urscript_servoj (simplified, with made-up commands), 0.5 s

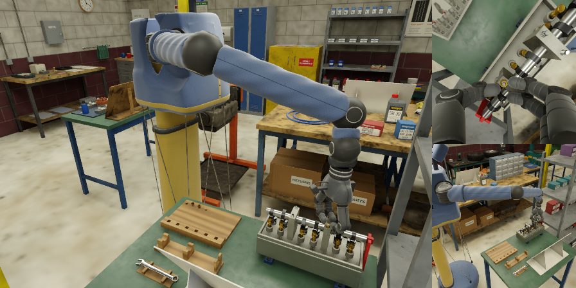R joints 95 31 -119 66 -67 14 -10, 948 -350 175, 0 0 -100, -72 69 0, 12, tips 0 -18 158, 15 17 161, -15 16 160. Torso joints 888. Camera 1124 -1098 763, -59 70 -41, 77 64 -2
servoj([1.6582, 0.5457, -2.0747, 1.1540, -1.1762, 0.2390, -0.1674])
rq_move(234)
set_thumb([0.000, -0.018, 0.158])
set_index([0.015, 0.017, 0.161])
set_middle([-0.015, 0.016, 0.160])
set_torso([0.888])

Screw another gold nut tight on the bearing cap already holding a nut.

servoj([1.7618, 0.5128, -2.2975, 1.2310, -1.0084, 0.3424, -1.1010])
set_index([0.015, 0.017, 0.160])
set_middle([-0.015, 0.017, 0.160])
set_torso([0.886])
